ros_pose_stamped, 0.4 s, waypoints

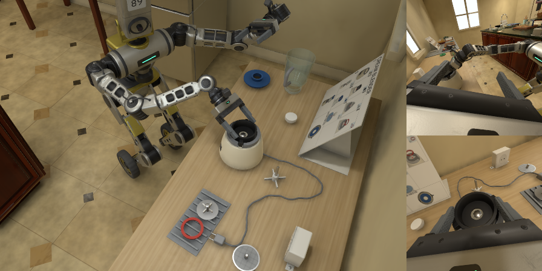R 694 15 148, 87 8 -49, 10 -99 2, 91. L 463 259 294, 7 -99 -12, -92 -1 -39, 110. Base. Camera 1195 -595 1047, -49 41 -77, 65 76 -1
right_pose: {position: {x: 0.6937, y: 0.0153, z: 0.1483}, orientation: {x: -0.863, y: -0.048, z: -0.503, w: 0.016}}
right_gripper: {position: 0.0911}
left_pose: {position: {x: 0.4628, y: 0.2593, z: 0.2939}, orientation: {x: 0.435, y: -0.611, z: 0.563, w: 0.347}}
left_gripper: {position: 0.1100}
base: {forward: 0.0000, left: 0.0000, turn_left: 0.000}

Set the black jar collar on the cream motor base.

right_pose: {position: {x: 0.6822, y: 0.0460, z: 0.1466}, orientation: {x: -0.865, y: -0.018, z: -0.501, w: 0.009}}
right_gripper: {position: 0.0790}
left_pose: {position: {x: 0.4629, y: 0.2605, z: 0.2935}, orientation: {x: 0.435, y: -0.610, z: 0.564, w: 0.347}}
